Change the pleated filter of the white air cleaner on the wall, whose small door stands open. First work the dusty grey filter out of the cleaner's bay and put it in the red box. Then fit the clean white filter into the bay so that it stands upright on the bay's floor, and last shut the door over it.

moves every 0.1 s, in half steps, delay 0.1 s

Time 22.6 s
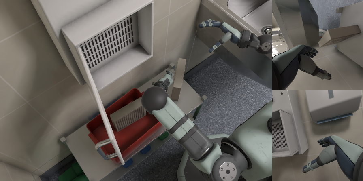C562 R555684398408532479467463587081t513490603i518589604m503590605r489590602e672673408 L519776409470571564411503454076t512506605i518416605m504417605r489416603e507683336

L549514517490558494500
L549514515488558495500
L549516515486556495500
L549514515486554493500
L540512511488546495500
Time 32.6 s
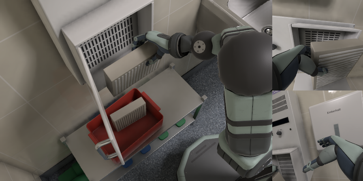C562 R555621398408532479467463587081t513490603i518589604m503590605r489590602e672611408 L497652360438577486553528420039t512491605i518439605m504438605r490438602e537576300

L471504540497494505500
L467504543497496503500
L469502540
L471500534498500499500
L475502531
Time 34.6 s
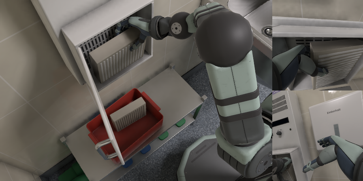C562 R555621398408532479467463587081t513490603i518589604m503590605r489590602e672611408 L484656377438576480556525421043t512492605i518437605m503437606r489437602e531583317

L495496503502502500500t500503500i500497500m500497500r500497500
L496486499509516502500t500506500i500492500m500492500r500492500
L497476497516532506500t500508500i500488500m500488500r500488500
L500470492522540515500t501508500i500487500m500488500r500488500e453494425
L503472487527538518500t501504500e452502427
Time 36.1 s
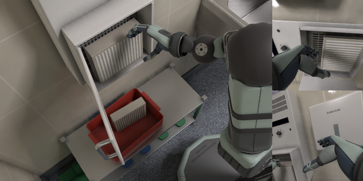C562 R555621399408532479467463587081t513490603i518589604m503590605r489590602e672611408 L495647363428569497545544422066t513500605i518421605m503422606r489421602e540576304

hold
hold
hold
hold
L497474480505508495500t500498500i500503500m500502500r500502500e461498440
L497452464508516492500t500496500i500505500m500505500r500504500e405514381
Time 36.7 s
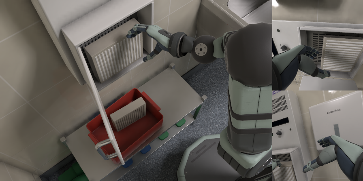C562 R555621398408532479467463587081t513490603i518589604m503590605r489590602e672611408 L495647363428569497545544422066t513500605i518421605m503422606r489421602e540576304

L491442453514522488500t500496500r500504500e364548356
L481448455516522488500t500496500i500505500m500505500r500505500e356584364
L476452459516524488500t500496500i500505500m500505500r500505500e371612373
L478456460516524488500t500496500i500505500m500505500r500505500e394634384
L475454457518526488500t500496500i500505500m500505500r500505500e415654393
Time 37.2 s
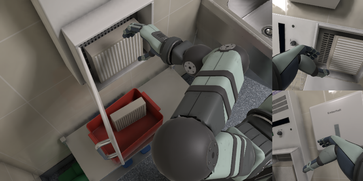C562 R554621398408532479467463587081t513490603i518589604m503590605r489590602e672611408 L492635354436575518535548419054t513495605i518428605m503428606r489427602e510591270

L470452454519528485500t500496500i500505500m500505500r500505500e439662408
L464448451522532482500t500496500i500505500m500506500r500505500e462660427
L452442446526536481500t500496500i500505500m500506500r500505500e479654447
L438438441530540478500t500496500i500505500m500506500r500505500
L423438436532540478500t500496500i500505500m500506500r500505500
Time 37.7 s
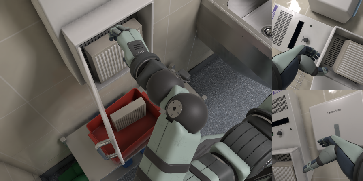C562 R555621398408532479467463587081t513490603i518589604m503590605r489590602e672611408 L484622344457577548520559422041t513489605i518436605m503436606r489435602e495631248

L412442435534540477500t500495500i500505500m500506500r500505500e511562477
L405460428534538479500t500495500i500505500m500506500r500506500e512538483
L407488420533536482500t500495500i500505500m500506500r500506500e509526486
L430526408525530486500t500495500i500505500m500506500r500506500e511532485
L458560403516526490500t500495500i500505500m500506500r500506500e516534482
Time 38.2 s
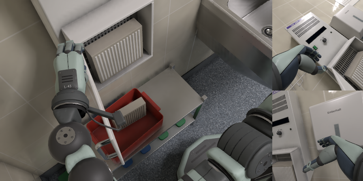C562 R554621398408532479467463587081t513490603i518589604m503590605r489590602e672611408 L460611324497561580507580440024t513482605i518444605m503446606r489444602e498650241

L492580407507520496500t500495500i500505500m500506500r500506500
L516584420502516501500t500494500i500505500m500506500r500506500
L535574440499512504500t500494500i500505500m500506500r500506500
L543556463497510503500t500494500i500506500m500506499r500506500e534528471
L547530491t499494500i500506500r500506500
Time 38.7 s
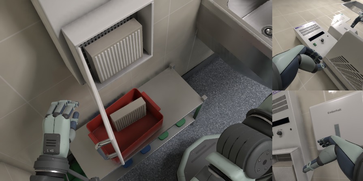C562 R554621398408532479467463587081t513490603i518589604m503590605r489590602e672611408 L460629305510556582500583444010t513475605i518451606m503454606r489452603e504659236

L552510510499504502500t499494500i500506500
L561498524499504504500t500494500
L572498532499504504500t500494499
L578498541499504506500t500497499i500502499
L580498549500506508500t501493497i499505498m500502499
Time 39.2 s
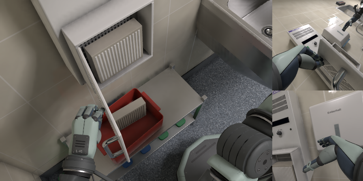C562 R554621398408532479467463587081t513490603i518589604m503590605r489590602e672611408 L474633307512558581495582442000t513467605i518457606m503458605r489458603e510668233

L574498558500506508500t501489496i499507497m500503499e507522504
L567496566499504506500t501493497i499505498m500502499e506512501
L560498572501504504500t501497499i500503499m500501500
L552498578501502504500e490488502
L541498583501502504500e482472502
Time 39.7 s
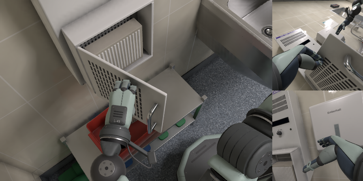C562 R554621398408532479467463587081t513490603i518589604m503590605r489590602e672611408 L492633323511559580488581442000t512465604i518458605m503459605r489458603e512673235

L530500583501502504500
L521498579i499503499
L513498573
L507500562500498502500
L501500553
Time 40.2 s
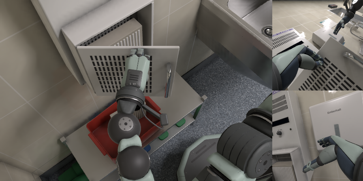C562 R554621398408532479467463587081t513490603i518589604m503590605r489590602e672611408 L499633345511559580485580442000t512466604i518458605m503459605r489458603e504664237

L497498546
L495498540502498500500
L496500534
L496498528
L495498524
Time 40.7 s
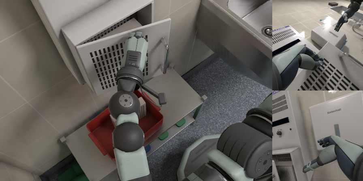C562 R554621398408532479467463587081t513490603i518589604m503590605r489590602e672611408 L498633357510559580486581442000t512466604i518458605m503459605r489458603e498654242

L497498521500498500500t500497499
L496498519i500502499
L497500515
L497500511
L498498509
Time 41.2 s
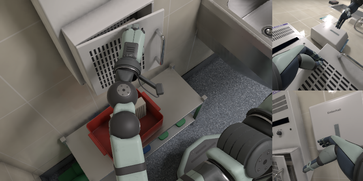C562 R554621398408532479467463587081t513490603i518589604m503590605r489590602e672611408 L496633363509559580487581442000t512466604i518458605m503459605r489458603e496649245

Li500503499
Lt501496499
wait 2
Lt501497499i499503499
hold
L506498499
hold
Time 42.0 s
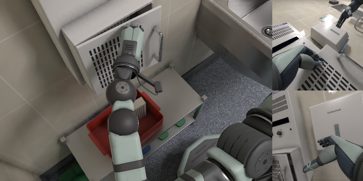C562 R554621398408532479467463587081t513490603i518589604m503590605r489590602e672611408 L495633364509559580487581442000t512466604i518458605m503459605r489458603e495648245

hold
hold
L502498500
L500498502
L499500504
L498500507
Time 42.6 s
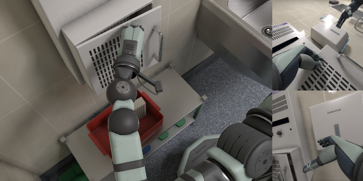C562 R554621398408532479467463587081t513490603i518589604m503590605r489590602e672611408 L496633364509559580487581442000t512466604i518458605m503459605r489458603e495648246

L498498509
L498498509
L496498509
L496500509
L498500509
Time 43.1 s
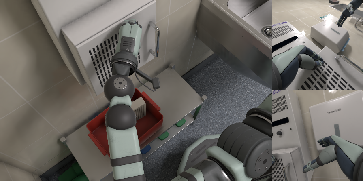C562 R554621398408532479467463587081t513490603i518589604m503590605r489590602e672611408 L494633367509559580486581442000t512466604i518458605m503459605r489458603e494645247

L498498507502498500500
hold
hold
L500500502
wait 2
L503500485t501498500i500501500m500499500r499496501
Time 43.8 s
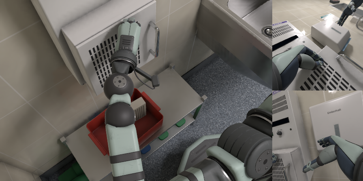C562 R555621398408532479467463587081t513490603i518589604m503590605r489590602e672611408 L493633368508558581487581443000t512466604i518458605m503459605r490460602e493644248

L502500467t500512503i501487503m500489503r498483504
L506498449t500533502i502468502m499466503r498466504
L509498436t500543499i500459500m500457501r500458500
L510496432r501468497
L509498434i499478495m501482497r502483496
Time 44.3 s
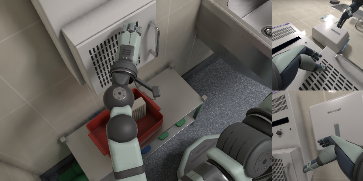C562 R554621398408532479467463587081t513490603i518589604m503590605r489590602e672611408 L494633359508558581487581443047t512492607i519433609m503431609r488429606e497653243

L509498436m500491497r501492497
L508500438
L508498449m500497499
L507498461t500501500r500499500
L505498478
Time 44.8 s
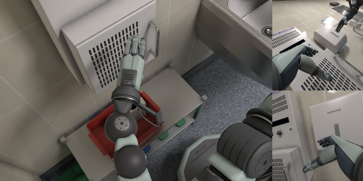C562 R554621398408532479467463587081t513490603i518589604m503590605r489590602e672611408 L496633342508558581487581443081t512510603i518415605m503411605r489410602e506667237

hold
hold
hold
hold
hold
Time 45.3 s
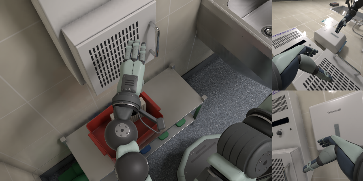C562 R554621398408532479467463587081t513490603i518589604m503590605r489590602e672611408 L496633340508558581487581443081t512511603i518414605m503411605r489410602e507667236

hold
hold
hold
hold
hold
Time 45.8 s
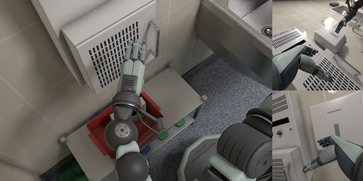C562 R554621398408532479467463587081t513490603i518589604m503590605r489590602e672611408 L496633340508558581487581443081t512511603i518414605m503411605r489410602e507667236

hold
hold
hold
hold
hold
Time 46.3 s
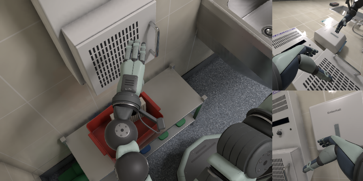C562 R554621398408532479467463587081t513490603i518589604m503590605r489590602e672611408 L496633340508558581487581443081t512511603i518414605m503411605r489410602e507667236

done
